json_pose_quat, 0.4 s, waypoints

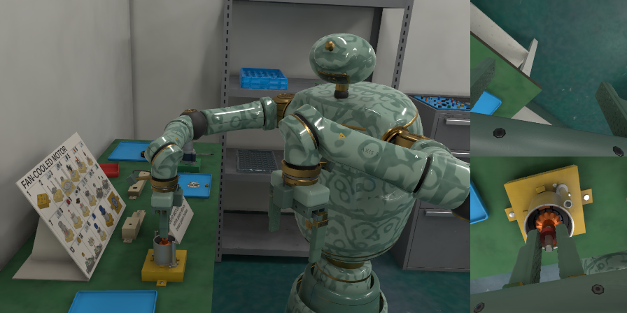R 582 -93 119, 0 -1 -100, -51 -86 1, 17. L 480 287 269, 0 0 -100, 0 100 0, 110. Base. Camera 946 814 672, -50 -80 -33, -86 51 5
{"right": {"position": [0.582, -0.093, 0.119], "rotation": [0.004, 0.965, -0.263, 0.000], "gripper": 0.017}, "left": {"position": [0.480, 0.287, 0.269], "rotation": [0.000, 0.001, -1.000, 0.000], "gripper": 0.110}, "base": [0.000, 0.000, 0.000]}

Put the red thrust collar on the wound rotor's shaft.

{"right": {"position": [0.582, -0.093, 0.109], "gripper": 0.013}}
